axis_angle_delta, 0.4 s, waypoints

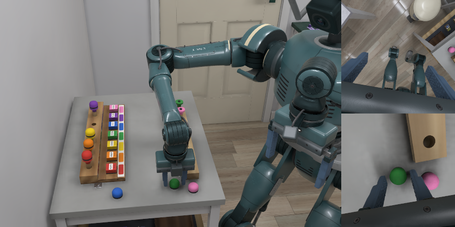R 420 -198 23, -8 -11 -99, -84 55 1, 44. L 389 150 308, 0 0 -100, 0 -100 0, 110. Base. Camera 953 425 819, -53 -64 -55, -77 64 0

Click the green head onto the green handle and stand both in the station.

right position: 0.0 0.0 -0.6; rotation: 0.35 -0.94 0.02 0.1
left position: 0.0 0.0 0.0
base: 0.0 0.0 0.0
